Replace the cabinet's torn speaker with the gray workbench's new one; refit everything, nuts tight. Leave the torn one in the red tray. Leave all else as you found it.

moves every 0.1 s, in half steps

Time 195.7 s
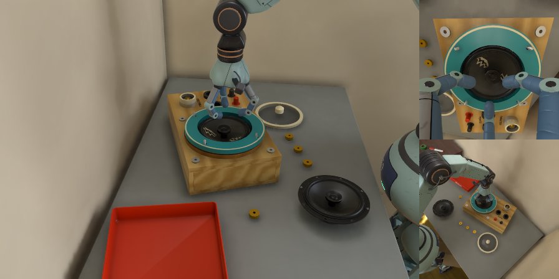C535 R515630468501600499405501530048t500468633i527516633m473516633e587520457

R484502510
R496500502
R500500500502500500500
hold
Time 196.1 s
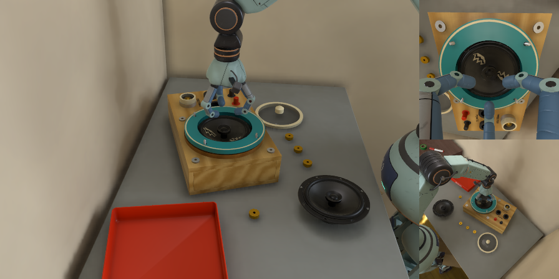C535 R514630469500600500404500530048t500468633i527516633m473516633e586521457

hold
Ri501500500m499500500
Rt500494505i506503505m494503505
Rt500480513i519511513m481511513
Rt500467514i529517514m471517514
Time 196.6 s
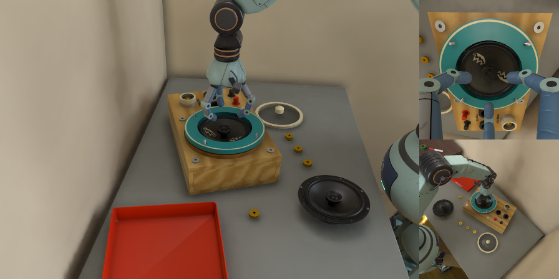C535 R514630469500600500404500530076t500455643i540523643m460523643e586521457

Rt500459507i532519508m468519508
Ri524514501m476514501
Rt500484499i515509499m485508499
Ri507504499
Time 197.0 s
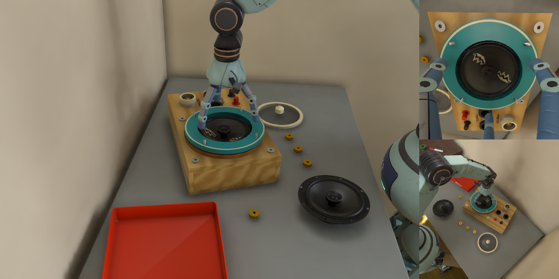C535 R514630469500600500404500530142t500419647i570541647m430540647e586521457

Rt500498500
R500502500t500506500i495497500m506497500
R500506500t500513500i489494500m511494500
R500510500
R500512500t500509499i491495499m509495499
